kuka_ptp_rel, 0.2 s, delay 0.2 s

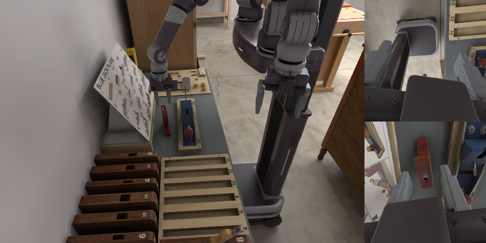R joints -33 63 21 57 0 39 111, 480 80 136, -1 0 -100, -98 -20 1, 43. L joints 75 6 23 127 1 25 -2, 132 444 322, 0 -1 -100, 96 -28 1, 94. Torso joints 932. Base. Camera 400 971 716, 0 -79 -62, -100 4 -5

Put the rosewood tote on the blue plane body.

R: PTP_REL {A1 0.10, A2 0.16, A3 -0.02, A4 -0.11, A5 0.01, A6 -0.01, A7 -0.11}
L: PTP_REL {A1 -0.05, A2 0.00, A3 0.00, A4 0.00, A5 -0.02, A6 0.00, A7 0.08}
